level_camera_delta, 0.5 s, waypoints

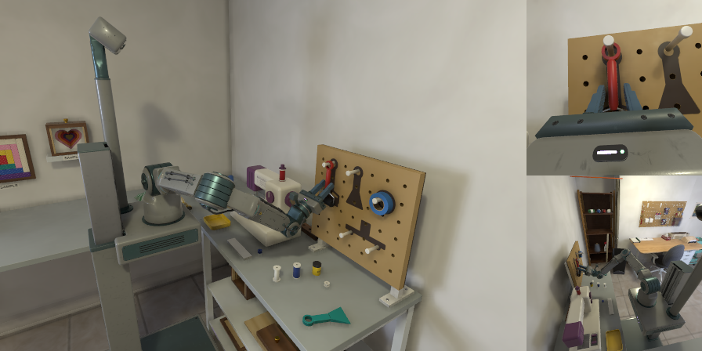R 251 387 1074, 70 -56 44, 54 0 -84, 34. Base. Camera 722, 0 31 95, 100 -1 0

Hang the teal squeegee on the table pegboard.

R465560418480540547516 B500500500
